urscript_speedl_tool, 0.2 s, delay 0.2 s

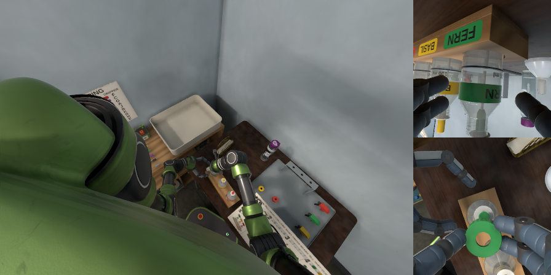R 52 850 312, -6 96 28, 95 -3 31, 26, tips 0 -22 145, 12 19 145, -12 22 146. L 2 952 337, 89 42 -19, 21 0 98, 66, tips 0 42 146, 12 -41 147, -12 -41 147. Base. Camera 1043, 0 86 52, 100 0 0

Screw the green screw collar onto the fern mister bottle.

speedl(in_tool([-0.009, 0.004, 0.065, 0.00, 0.00, 0.00]), a=5) # right
rq_move(233) # right
set_thumb([0.000, 0.000, 0.000]) # right
set_index([0.000, 0.000, 0.000]) # right
set_middle([0.000, 0.000, 0.000]) # right
speedl(in_tool([-0.003, -0.002, 0.088, 0.00, 0.00, 0.00]), a=5) # left
rq_move(121) # left
set_thumb([0.000, 0.000, 0.000]) # left
set_index([0.000, 0.000, 0.000]) # left
set_middle([0.000, 0.000, 0.000]) # left
set_base([0.000, 0.000, 0.00])
